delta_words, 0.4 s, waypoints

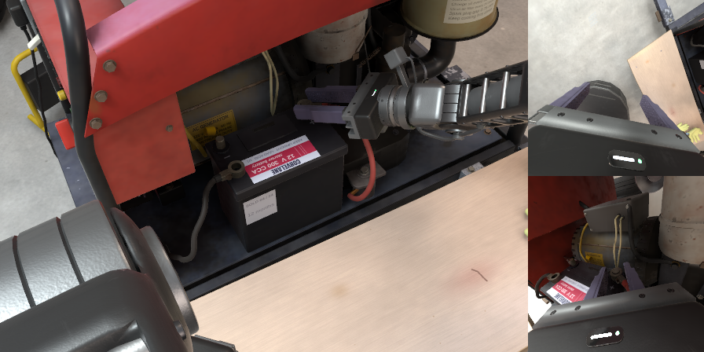R 24 696 735, -83 33 45, 47 0 88, 35. L -75 430 80, 0 100 0, 31 0 95, 110. Camera 903, -6 77 64, 100 7 0

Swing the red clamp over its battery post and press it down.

R up 18 near 1 tipnear 1 tipright 2 close 1 L right 0 tipaway 0
